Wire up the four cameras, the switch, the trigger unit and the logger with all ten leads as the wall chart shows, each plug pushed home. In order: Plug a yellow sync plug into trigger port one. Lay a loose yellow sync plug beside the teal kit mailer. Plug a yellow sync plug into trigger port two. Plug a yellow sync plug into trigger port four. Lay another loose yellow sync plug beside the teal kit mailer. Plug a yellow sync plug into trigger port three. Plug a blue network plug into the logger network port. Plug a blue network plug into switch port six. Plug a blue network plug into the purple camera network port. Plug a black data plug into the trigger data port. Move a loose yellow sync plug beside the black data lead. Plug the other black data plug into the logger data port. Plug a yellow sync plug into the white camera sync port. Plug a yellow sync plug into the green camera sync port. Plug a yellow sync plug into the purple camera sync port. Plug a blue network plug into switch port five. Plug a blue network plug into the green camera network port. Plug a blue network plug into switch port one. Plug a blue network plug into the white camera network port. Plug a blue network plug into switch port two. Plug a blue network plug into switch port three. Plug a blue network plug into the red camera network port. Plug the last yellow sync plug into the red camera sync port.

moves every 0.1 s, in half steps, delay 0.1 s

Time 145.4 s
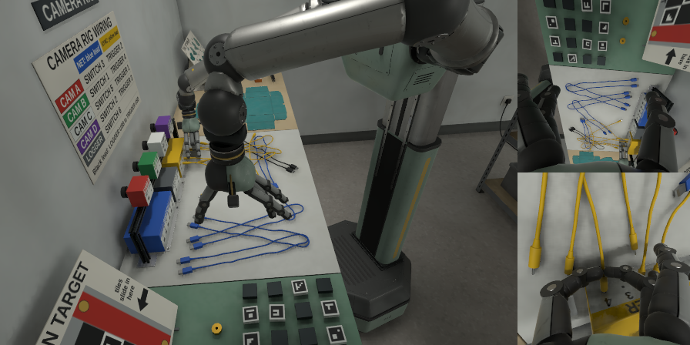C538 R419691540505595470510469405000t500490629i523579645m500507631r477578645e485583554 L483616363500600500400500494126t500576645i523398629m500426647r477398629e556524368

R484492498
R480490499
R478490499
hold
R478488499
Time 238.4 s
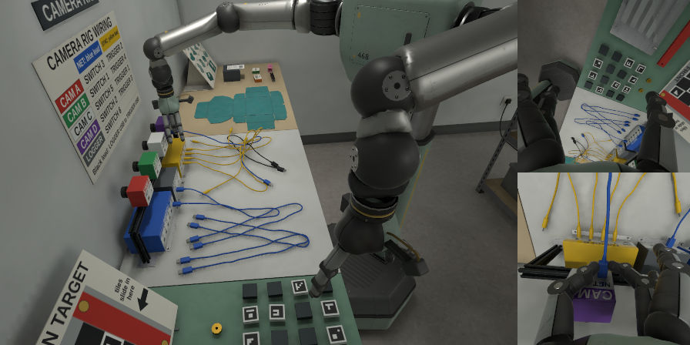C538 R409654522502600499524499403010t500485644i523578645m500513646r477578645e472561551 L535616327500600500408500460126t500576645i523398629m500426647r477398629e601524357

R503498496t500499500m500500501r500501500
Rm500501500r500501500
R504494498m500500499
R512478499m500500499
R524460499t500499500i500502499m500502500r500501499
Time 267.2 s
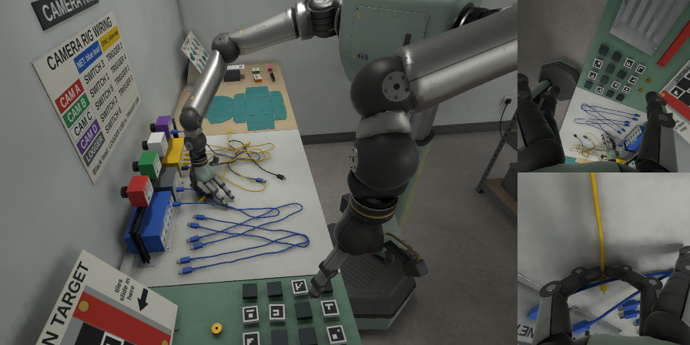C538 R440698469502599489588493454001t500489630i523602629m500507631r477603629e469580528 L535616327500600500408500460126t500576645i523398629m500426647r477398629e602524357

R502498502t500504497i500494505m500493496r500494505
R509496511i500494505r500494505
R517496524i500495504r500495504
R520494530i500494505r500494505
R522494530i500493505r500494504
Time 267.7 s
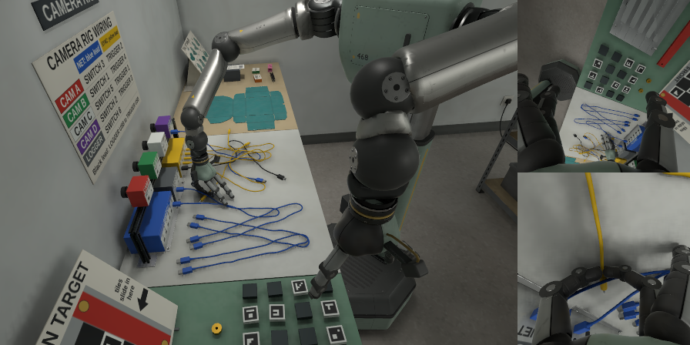C538 R442698471502599489588493454000t500489629i523596634m500506631r477597634e469579531 L534616327500600500408500460126t500576645i523398629m500426647r477398629e602524357

R522492530r500497502
R520490530i500498501
R517484524500498500500i500498501r500498501
R514478518500494498500
R512470513500490498500
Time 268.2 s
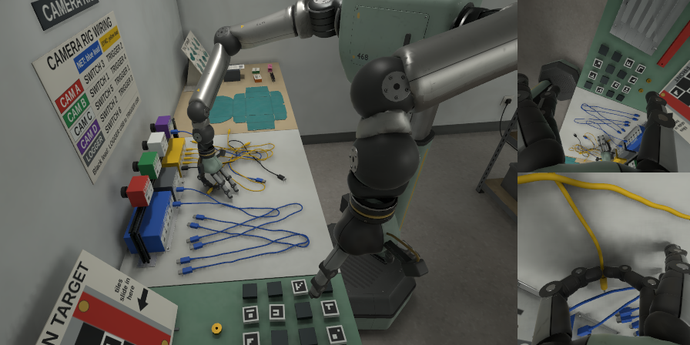C538 R446696478502599489588493454000t500489629i523590639m500506631r477592637e471577540 L535616327500600500408500460126t500576645i523398629m500426647r477398629e602524357

R513466504500488500500
R522460483500488500500e493480493
R536456463500486500500
R548454452500484500500
R559456452502482500500
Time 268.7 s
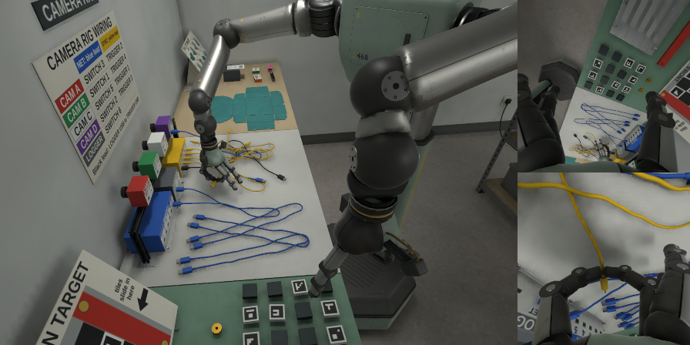C538 R452686476504599489593492464000t500489629i523589639m500506631r477590639e470572542 L534616327500600500408500460126t500576645i523398629m500426647r477398629e602524357

R568466461500478500500
R575478474500474500500
R583490490500472500500
R588494495500470500500
R592498497500470500500
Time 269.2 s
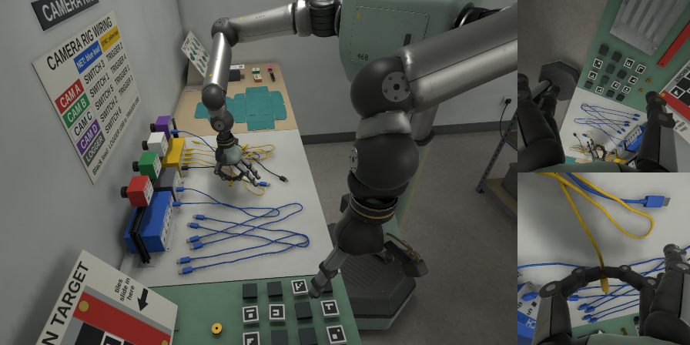C538 R470679468506599490599493485000t500489629i523589639m500506631r477590639e469570539 L535616327500600500408500460126t500576645i523398629m500426647r477398629e602524357

R590500495500470500500
R588506497500472500500e497510472
R582512498500474498500e496510468
R572520497500476498500
R568528498500480500500
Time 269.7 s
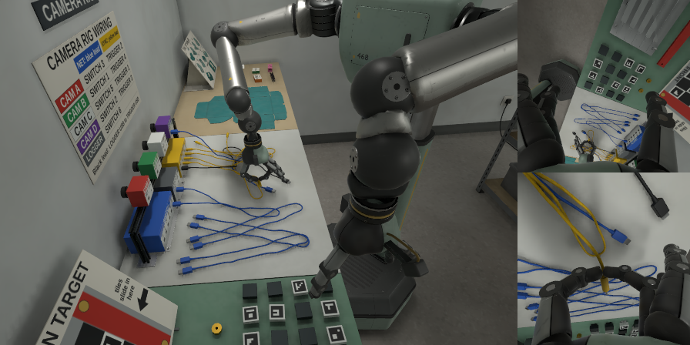C538 R494680467508599492599493512000t500489629i523589639m500506631r477590639e469573535 L535616327500600500408500460126t500576645i523398629m500426647r477398629e602524357

R566534498500482500500
R562538498500482500500
R552536500500484500500
R538530499500486500500
R524526499
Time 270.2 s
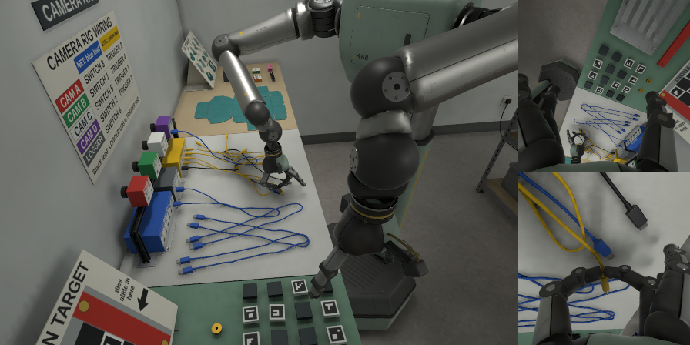C538 R510690467510599494595493529000t500489629i523589639m500506631r477590639e469581526 L535616327500600500408500460126t500576645i523398629m500426647r477398629e602524357

R514526502
R506526501
R502522502
R502516502r500499501
R502514504500500500500m500493497r500498501
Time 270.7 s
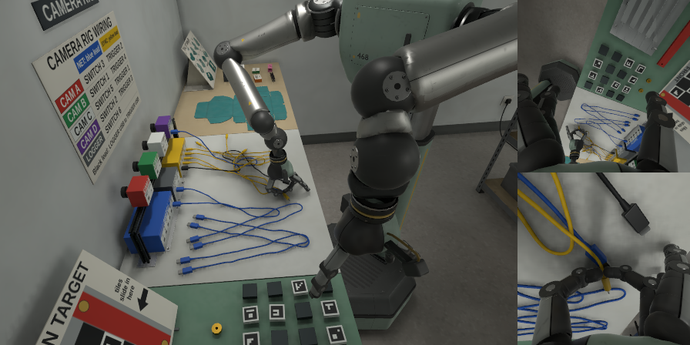C538 R513696466510599494594493533000t500490627i523589639m500507630r477590639e471585523 L535616327500600500408500460126t500576645i523398629m500426647r477398629e602524357

Rt500501501i500503498m500496498r500502499
Rt500496502i500509494m500503500r500509494
Rt500493503i500512491m500507501r500513491
Rt500492504i500510492m500508502r500510492
Rt500491506i500506495m500508502
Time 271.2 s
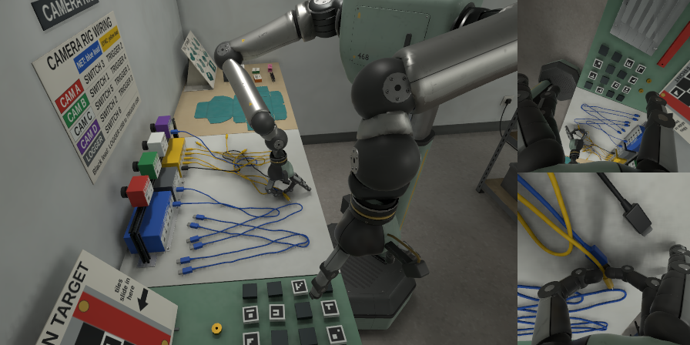C538 R513697466509599494594493533003t500490624i523596634m500510629r477597634e471586523 L535616327500600500408500460126t500576645i523398629m500426647r477398629e602524357

Rt500493504m500507503r500503497
Rt500498501m500507504
Rt500501499m500507504r500502498
Rm500507505r500503497
R500500504t500503499m500504504r500503498
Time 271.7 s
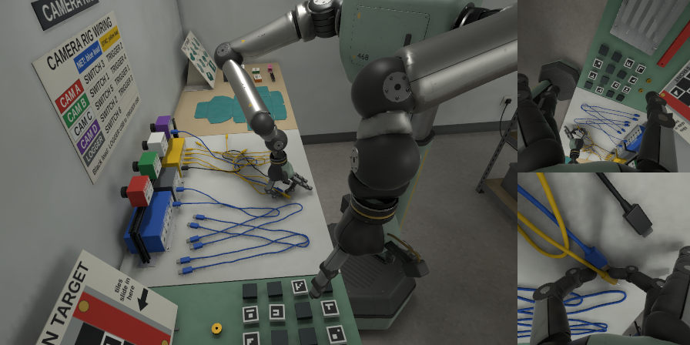C538 R513697466510599494594493533015t500482630i523603629m500515628r477600632e471586523 L535616327500600500408500460126t500576645i523398629m500426647r477398629e602524357

R500484504m500502502
R500466504t500503499i500497502m500498500r500500499
R500450500t500505498i500494505m500493497r500495504
R500446500i500494505m500492497r500494505
R500450502t500499501i500503498m500500502r500503498e492470499
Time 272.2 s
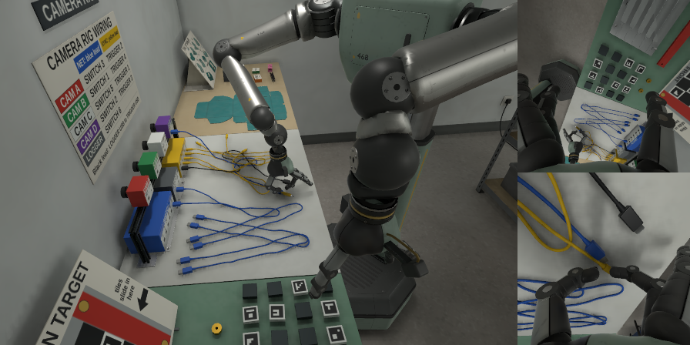C538 R513693466510599494594493533013t500485628i523601631m500516630r477601630e470583525 L535616327500600500408500460126t500576645i523398629m500426647r477398629e602524357

R500460502
R502478502m500503502
R502492500
hold
hold
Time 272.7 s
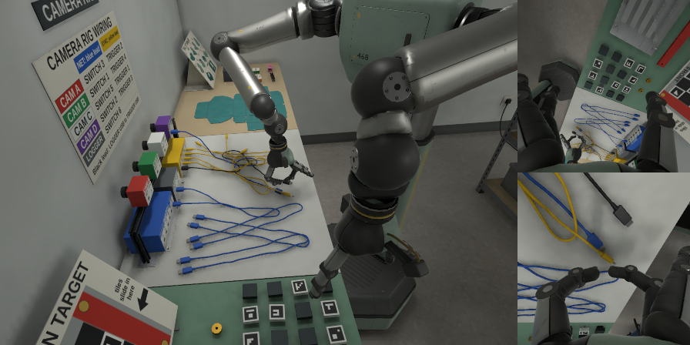C538 R513683466510599494594493533011t500485629i523603629m500514631r477603629e469578525 L535616327500600500408500460126t500576645i523398629m500426647r477398629e602524357

hold
R503492506500492502500t500497500m500503500
R501482512500484504500t500493500m500507500
R502474518500476504500t500490500m500509500
R504470520503470506500t500489500m500511500
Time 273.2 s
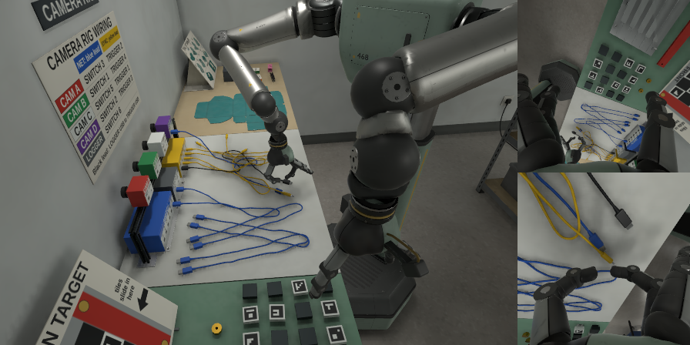C538 R513680468508600495591494540019t500481629i523603629m500518631r477603629e468577525 L535616327500600500408500460126t500576645i523398629m500426647r477398629e602524357

R502466520503468508500t500491500
R504466520503468506500
R505468522503470506500
R505468522501470506500m500501500
R502470518501472506500
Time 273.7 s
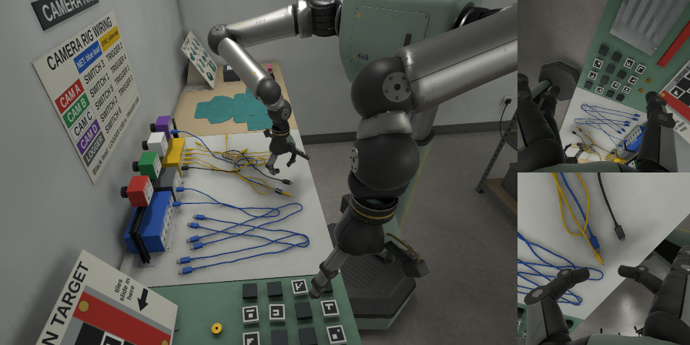C538 R514672473504600499578497563038t500471629i523603629m500527631r477603629e467572525 L535616327500600500408500460126t500576645i523398629m500426647r477398629e602524357

R502474516503476506500
R501482512502484504500
R503488508500490502500
R503492506500494502500
hold
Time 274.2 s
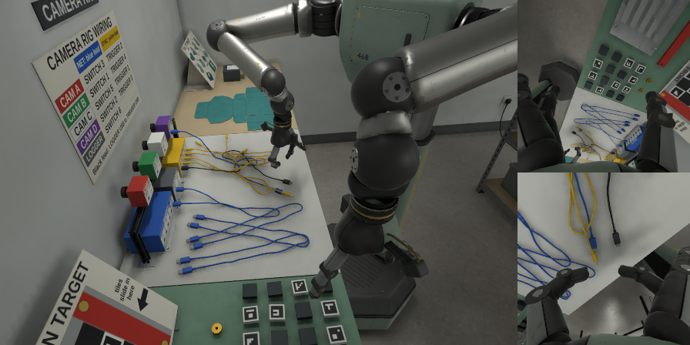C538 R514666476501600500564500577040t500470629i523603629m500528631r477603629e467569526 L535616327500600500408500460126t500576645i523398629m500426647r477398629e602524357

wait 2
Rt500499502m500502502
Rt500489511m500512510
Rt500472517m500528516
Rt500463514m500534513
Rt500467506m500529506
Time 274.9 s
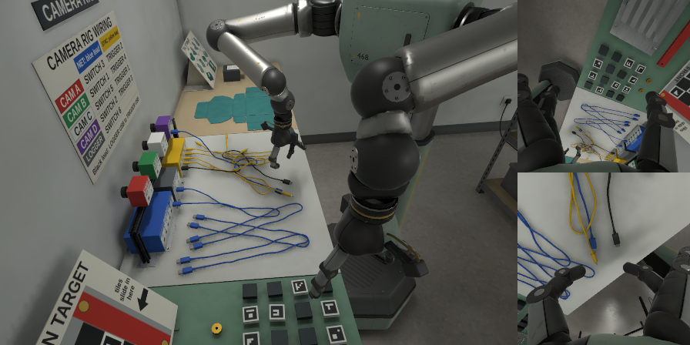C538 R514666476500600500563500577064t500459640i523603629m500541641r477603629e467569525 L535616327500600500408500460126t500576645i523398629m500426647r477398629e602524357

Rm500520500
Rt500489498m500510499
hold
hold
R504506503502492504500t500503500m500496500e496496480
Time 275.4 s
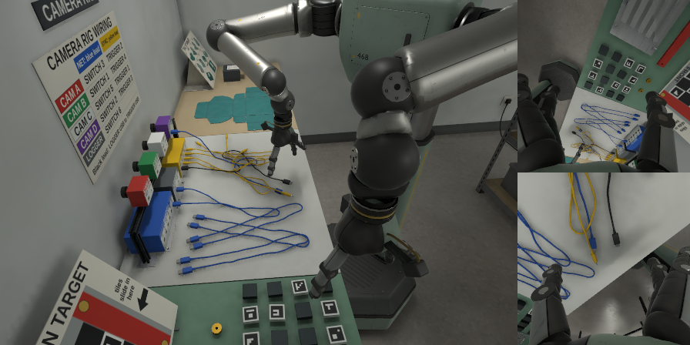C538 R514666476500600500563500577126t500425645i523603629m500574646r477603629e467569525 L535616327500600500408500460126t500576645i523398629m500426647r477398629e602524357

R507514509503484508500t500507500m500492500e499496460
R510522513506476513500t500510500m500490500e497500442
R512526517506472515500t500511500m500490500e505510431
R512528517506470517500t500509500m500490500e508512420
R512530519508470517500t500508500m500490500e513512410
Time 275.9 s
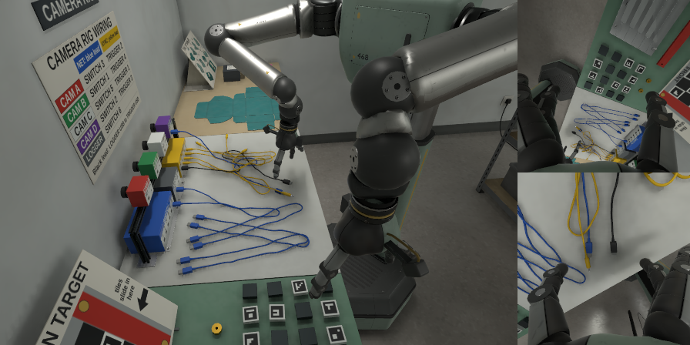C538 R515671479492600503550502587110t500435646i523603629m500563647r477603629e467569514 L535616327500600500408500460126t500576645i523398629m500426647r477398629e602524357

R512528517508470517500t500506499m500489500e519518409
R514528518506470517500t500506499m500489500e523524410
R512526517506472515500t500506499m500488500e531518409
R510522515506476513500t500507500m500488500e532510413
R509516511505482509500t500508500m500488500e532506430
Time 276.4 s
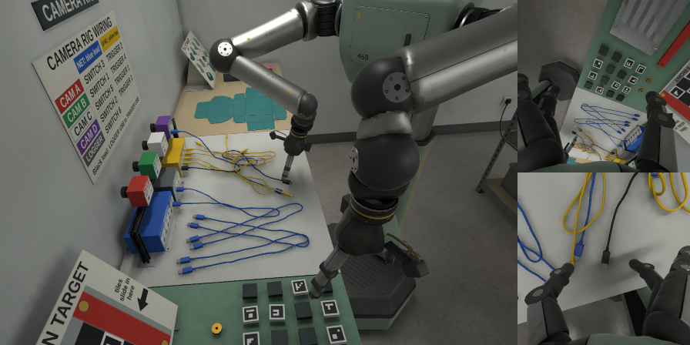C538 R517679484475597504523501597084t500445645i523603629m500546647r477603629e473574490 L535616327500600500408500460126t500576645i523398629m500426647r477398629e602524357

R507510509503488506500t500509500m500489500e525504455
R503506506502494504500t500509500m500489500
R500502504500498502500t500509500m500489500
Rt500509500m500488500
R502498502t500509500m500494500
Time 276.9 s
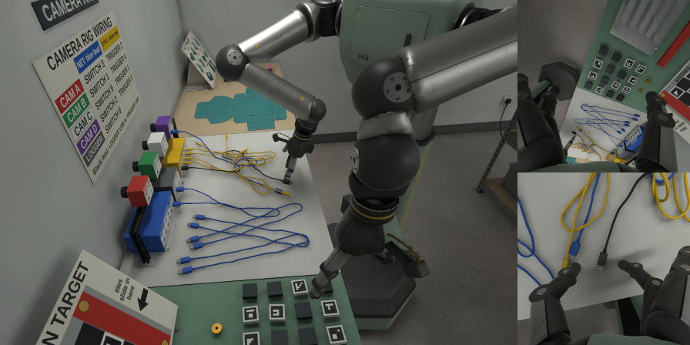C538 R518682485469595504513500599053t500457645i523603629m500528647r477603629e478576478 L535616327500600500408500460126t500576645i523398629m500426647r477398629e602524357

Rt500510500m500495500
Rt500511500m500497500
Rt500512500
Rt500512500
Rt500503499m500494498r500499501
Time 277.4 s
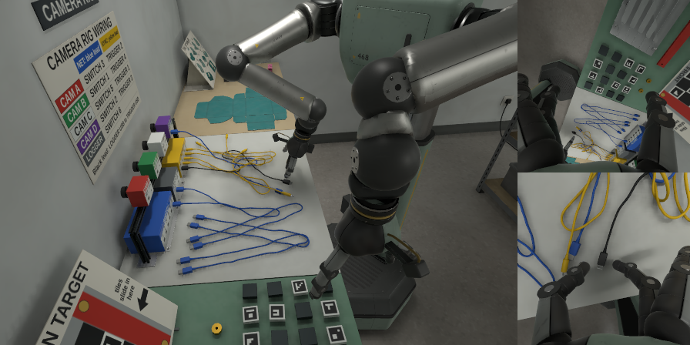C538 R518681485469595504513500599032t500471645i523603629m500521647r477603629e478576478 L535616327500600500408500460126t500576645i523398629m500426647r477398629e602524357

Rt500501500m500499500r500499500
Rt500503500
Rt500504499m500498499
Rt500507498i500498502m500492497r500501500
Rt500502500i500500499m500502500r500504496
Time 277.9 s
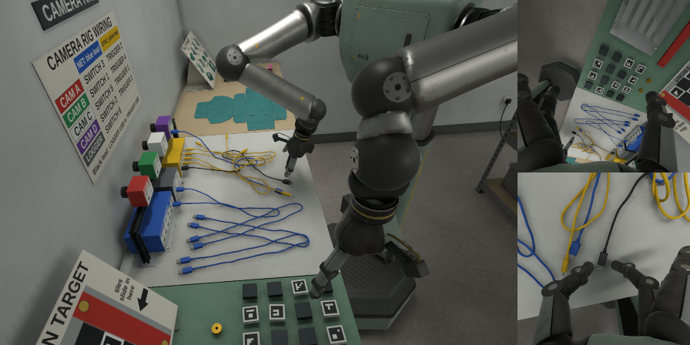C538 R518681485469595504513500599023t500477645i523602629m500517646r477598633e478576478 L535616327500600500408500460126t500576645i523398629m500426647r477398629e602524357

hold
Ri500502498
Ri500502498m500502501
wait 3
Ri500503498
hold
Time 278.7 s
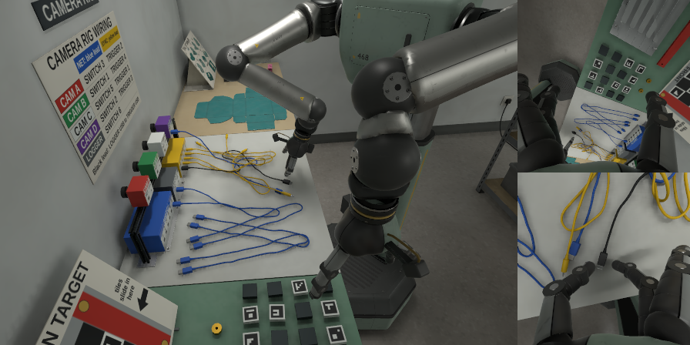C538 R518681485469595504513500599024t500478645i523599633m500520647r477602629e478576478 L535616327500600500408500460126t500576645i523398629m500426647r477398629e602524357

Ri500504496
hold
Ri500502498
hold
hold
hold
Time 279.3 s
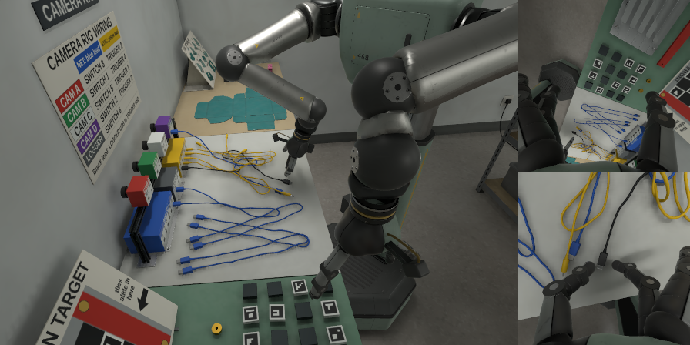C538 R518681485469595504513500599024t500478645i523603629m500520647r477602629e478576478 L535616327500600500408500460126t500576645i523398629m500426647r477398629e602524357

hold
R499506504501500492500
R494512503498502484500
R490516501496502480500e447486627
R490518503495502478500e456498649
R490518503495502476500e471502653
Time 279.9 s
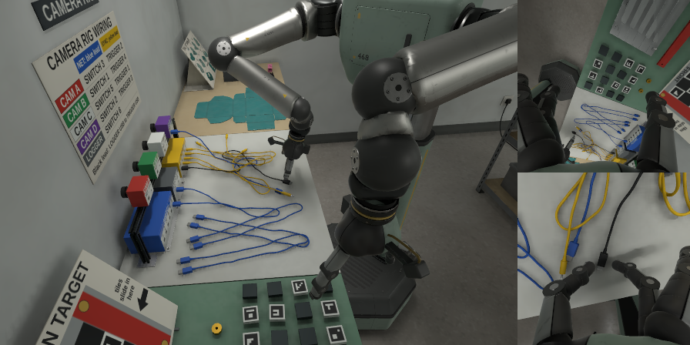C538 R517685485480598503514500599024t500478645i523603629m500520647r477602629e471574493 L535616327500600500408500460126t500576645i523398629m500426647r477398629e602524357

R490516501495502476500e487502635
R494514501497500478500e497504603
R496514500498500482500e499502575
R498516500497500488500e506508546
R496520500e505514528
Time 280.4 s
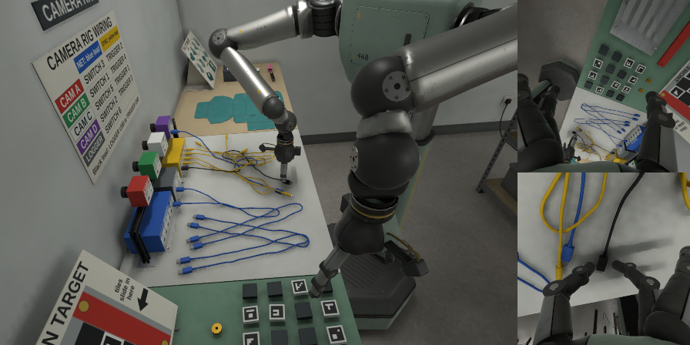C538 R515689485499600501516499599024t500478645i523603629m500520647r477602629e468575524 L535616327500600500408500460126t500576645i523398629m500426647r477398629e602524357

R500522502e506520515
R500520502e507520507
R502512500e504514503
hold
R502500502
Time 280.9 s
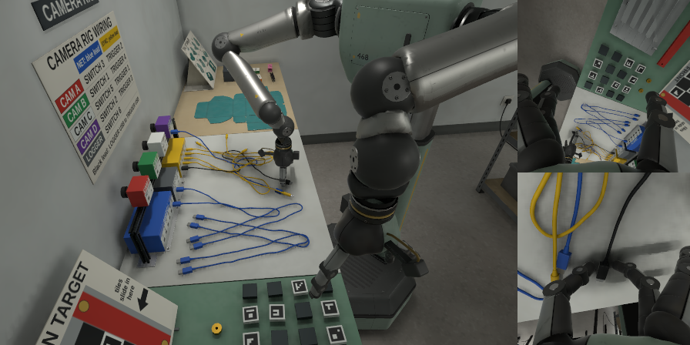C538 R515694485500600500515500599024t500478645i523603629m500520646r477602629e469579528 L535616327500600500408500460126t500576645i523398629m500426647r477398629e602524357

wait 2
R504500500
R506500499t500501500m500499500
Rt500505500m500495500
hold
Rt500505500m500495500
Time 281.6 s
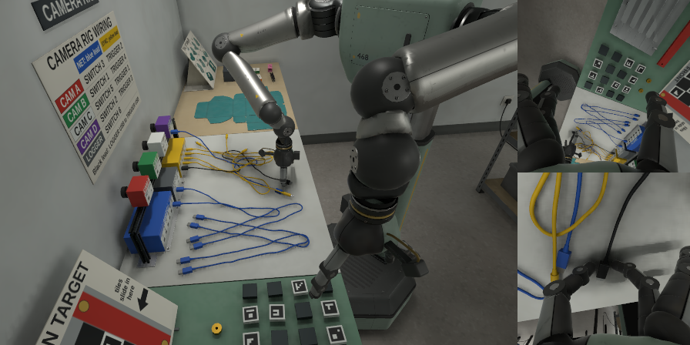C538 R515694485500600500515500599021t500479645i523603629m500518646r477602629e469580528 L535616327500600500408500460126t500576645i523398629m500426647r477398629e602524357

Rt500505500m500495500
Rt500502499m500497499
Rt500507497i500496504m500489495r500498502
Rt500512495i500494505m500481491r500495504
R502496500t500514494i500494505m500479490r500494505
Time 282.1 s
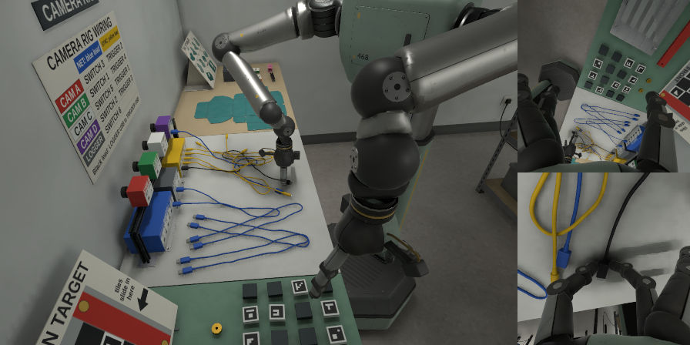C538 R516694485500600500515500599014t500483645i523603629m500515647r477602629e469580528 L535616327500600500408500460126t500576645i523398629m500426647r477398629e602524357

R502480500i500494505r500494505
R500464496500502500500i500494505r500494505
R497464492500512500500i500493505r500493505
R497474492500522500500i500494504r500493504
R494476485500528500500r500493504
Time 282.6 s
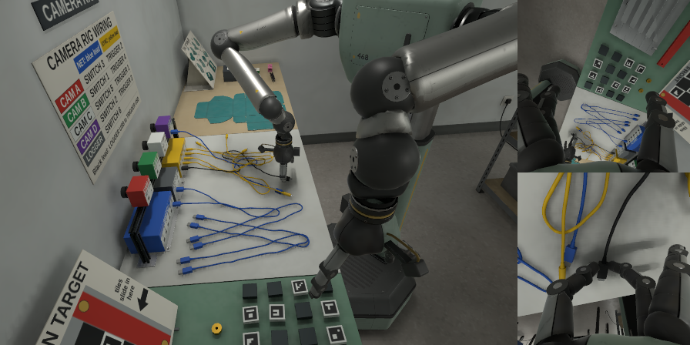C538 R515688484500600500519500598011t500484644i523593638m500513645r477593637e469577528 L535616327500600500408500460126t500576645i523398629m500426647r477398629e602524357

R493478479500534500500i500495503r500493504
R493482477502536500500i500495503r500494504
R491486477502538500500i500495503r500494503
R491490479500536500500i500496502r500493503
R494494481500536502500e497496478
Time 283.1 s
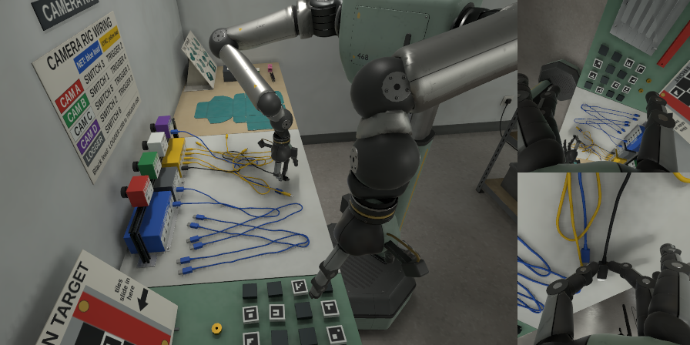C538 R513684479501600500549499587011t500484644i523585642m500513645r477583643e468575525 L535616327500600500408500460126t500576645i523398629m500426647r477398629e602524357

R494496481500538502500
R491496479500536500500i500498501m500480491r500499501
R491496477500536500500
R491496477500536500500
R489498479500538500500
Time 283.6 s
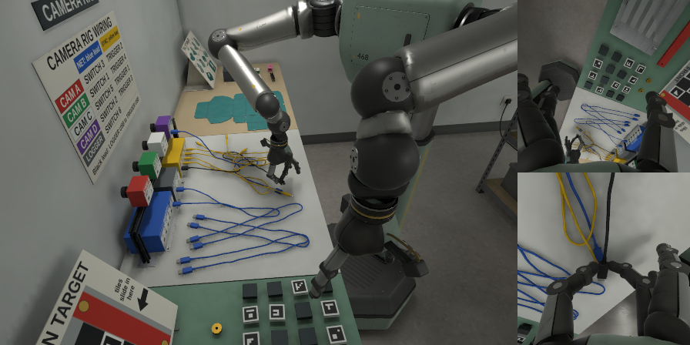C538 R510682473500600500576500566011t500484644i523582644m500513645r477578645e468575521 L535616327500600500408500460126t500576645i523398629m500426647r477398629e602524357

R486498482500538500500
R484496484500536500500
R480496486500536500500
R474496489500536500500
R469496494500536500500e497490508
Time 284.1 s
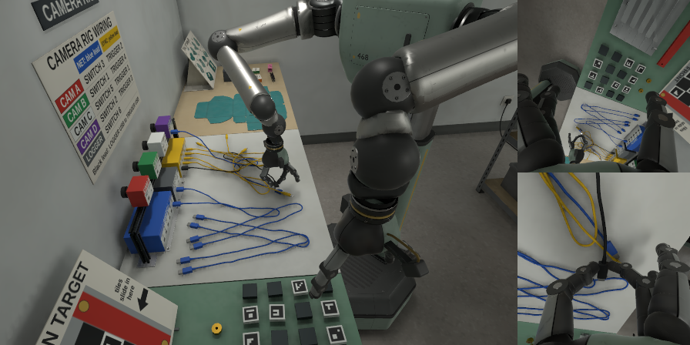C538 R506682468500600500592500539011t500484644i523581644m500513645r477578645e468575520 L535616327500600500408500460126t500576645i523398629m500426647r477398629e602524357

R462496503498536500500
R453498510498538502500
R445498515500538500500
R442496517500536500500
R438496520500536500500
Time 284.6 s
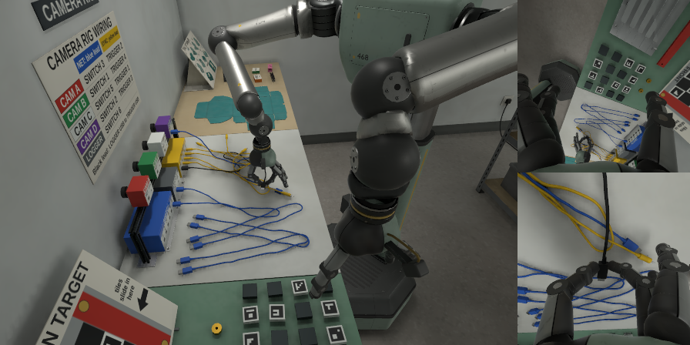C538 R494682468500600500600500501011t500484644i523581644m500513645r477578645e468573527 L535616327500600500408500460126t500576645i523398629m500426647r477398629e602524357

R438498518500536500500
R440498518500536500500
R440496518500538502500
R440496518500538502500
R442498517500536500500e501492510
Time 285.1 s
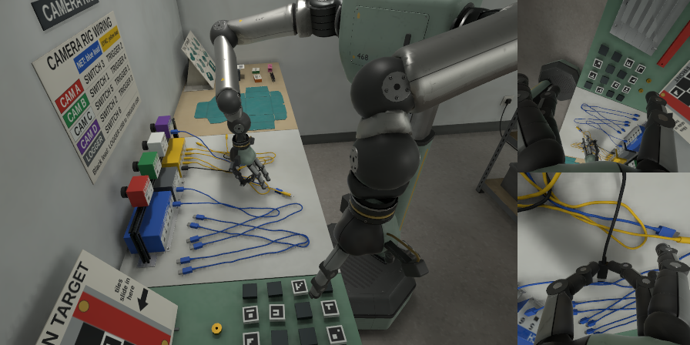C538 R477681473500600500594500467011t500484644i523581644m500513645r477578645e468571536 L535616327500600500408500460126t500576645i523398629m500426647r477398629e602524357

R442498517500536500500e501492508
R439496516500536500500e501496508
R442496517500536500500e500498504
R440496518500538502500
R439496516500538502500
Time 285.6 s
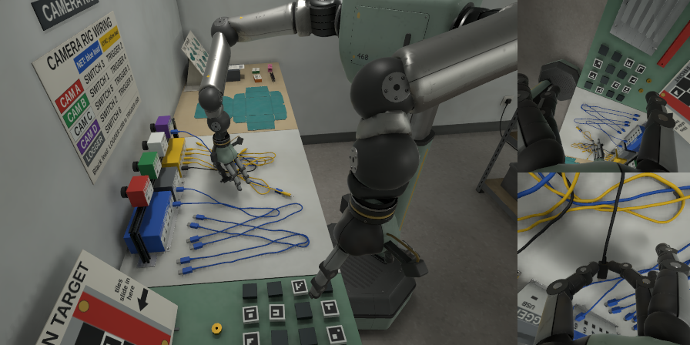C538 R462681477500600500580500439011t500484644i523581644m500513645r477578645e469569539 L535616327500600500408500460126t500576645i523398629m500426647r477398629e602524357

R442496517500536500500
R451496514500536500500
R455498514500536502500
R445502515500536502500
R432506519500536500500
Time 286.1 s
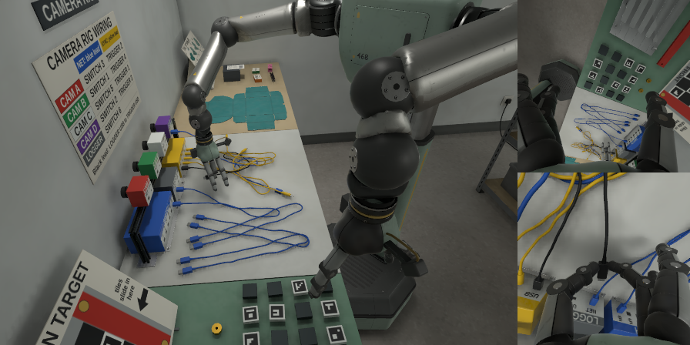C538 R446681481500600500553500415011t500484644i523581644m500513645r477578645e469570539 L534616327500600500408500460126t500576645i523398629m500426647r477398629e602524357

R436508518500534500500
R449508512500530502500
R461512507500520502500
R466516504498510500500
R472518503
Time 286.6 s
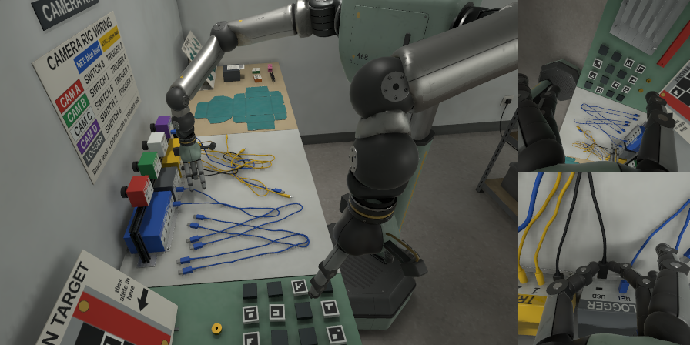C538 R429684485500600500524500403011t500484644i523581644m500513645r477578645e469573534 L534616327500600500408500460126t500576645i523398629m500426647r477398629e602524357

R478516501500500502500
R488510500
hold
hold
hold
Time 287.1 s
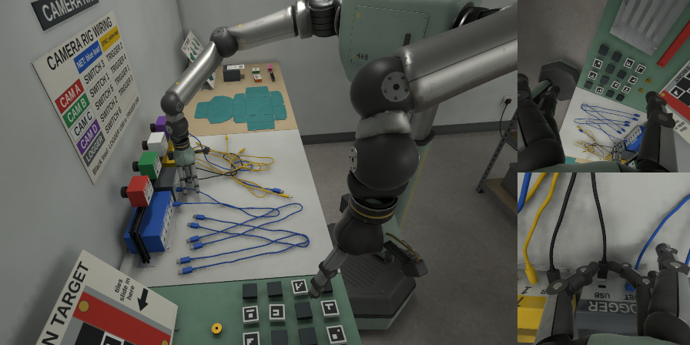C538 R423687485500600500523500403011t500484644i523581644m500513645r477578645e468575530 L534616327500600500408500460126t500576645i523398629m500426647r477398629e602524357

hold
hold
hold
R500498498
R496498499
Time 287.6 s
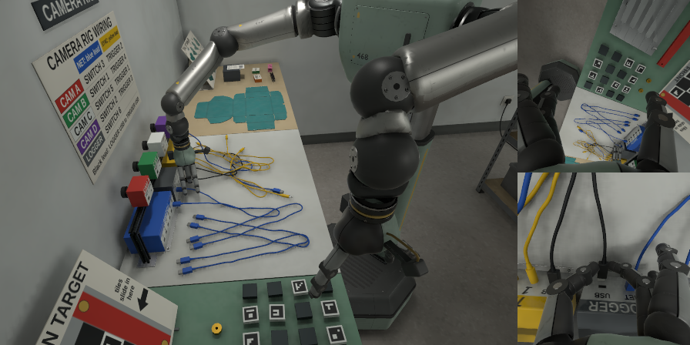C538 R424687485499600500523500403011t500484644i523581644m500513645r477578645e468575530 L535616327500600500408500460126t500576645i523398629m500426647r477398629e602524357

R494496499498498500500
R492496499
R492496499498498500500
R492498499
R492498499
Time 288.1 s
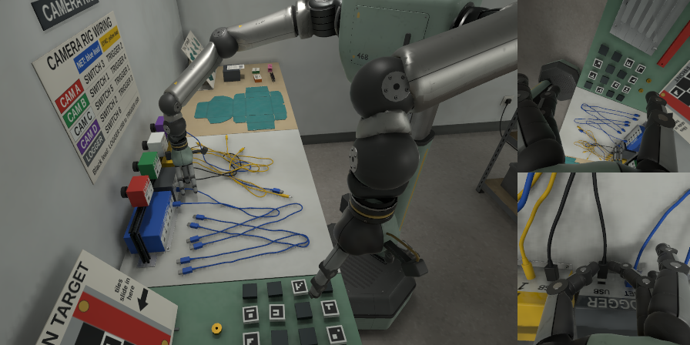C538 R421687485500600499524499403011t500484644i523581644m500513645r477578645e468575528 L535616327500600500408500460126t500576645i523398629m500426647r477398629e602524357

R492498499
R492498499
hold
hold
hold
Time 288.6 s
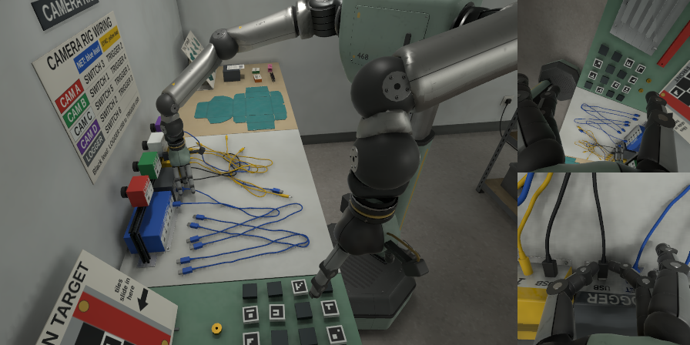C538 R419687485500600499525499403011t500484644i523581644m500513645r477578645e468576526 L535616327500600500408500460126t500576645i523398629m500426647r477398629e602524357

hold
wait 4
Rt500516493i500499500m500477489
R498496498t500523488m500467481r500501500
R496496497t500524487i500499500m500466479
R493496495t500524487i500498501m500466479r500499500
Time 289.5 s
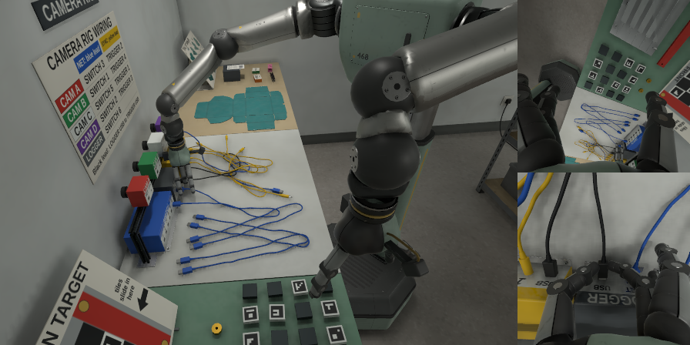C538 R419687485500600499525499403010t500485644i523580644m500512645r477579645e468576526 L535616327500600500408500460126t500576645i523398629m500426647r477398629e602524357

R489496493r500499500
R487496492
R483496492
R481496494
R483496494
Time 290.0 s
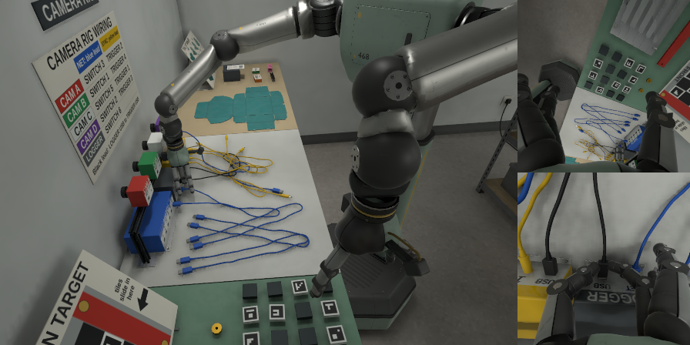C538 R418687485501600499524499403010t500485643i523578645m500512645r477578645e468577523 L535616327500600500408500460126t500576645i523398629m500426647r477398629e602524357

Rt500524488m500465478
hold
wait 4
R483498494
R483500494
hold
